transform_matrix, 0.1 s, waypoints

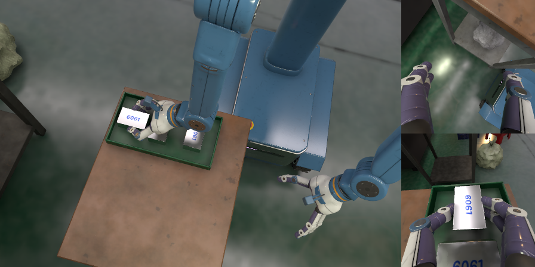R 461 -445 28, -1 -76 -64, -100 1 0, 43, tips 0 -30 145, 12 31 146, -12 31 146. L 583 26 26, 18 -38 -91, -86 -51 4, 126, tips 0 75 145, 12 -74 147, -12 -74 147. Camera 805 -241 864, -39 -2 -92, -24 97 8
right matrix: -0.012 -1.000 -0.008 0.461 -0.644 0.014 -0.765 -0.445 0.765 -0.004 -0.645 0.028; gripper: 0.043; thumb: 0.000 -0.030 0.145; index: 0.012 0.031 0.146; middle: -0.012 0.031 0.146
left matrix: 0.474 -0.861 0.183 0.583 -0.774 -0.506 -0.380 0.026 0.420 0.039 -0.906 0.026; gripper: 0.126; thumb: 0.000 0.075 0.145; index: 0.012 -0.074 0.147; middle: -0.012 -0.074 0.147

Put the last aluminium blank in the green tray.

right matrix: -0.004 -1.000 0.006 0.461 -0.648 -0.002 -0.762 -0.444 0.762 -0.007 -0.648 0.027; gripper: 0.029; thumb: 0.000 0.002 0.132; index: 0.012 0.005 0.138; middle: -0.012 0.004 0.138
left matrix: 0.473 -0.862 0.182 0.583 -0.774 -0.506 -0.381 0.025 0.420 0.040 -0.907 0.026
